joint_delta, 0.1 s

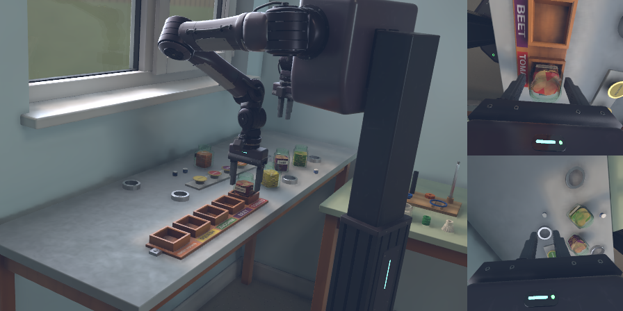R joints 95 45 -117 63 -70 14 19, 571 -398 993, 0 0 -100, -100 0 0, 29. L joints 82 18 -123 111 -59 -19 107, 309 54 877, 0 0 -100, 95 30 0, 74. Torso joints 854. Base. Camera -722 1136 1421, 68 -67 -29, -68 -73 9

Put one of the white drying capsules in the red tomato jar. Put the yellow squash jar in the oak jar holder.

R469488498478528500499500 L535489517521476530519500 B500500500
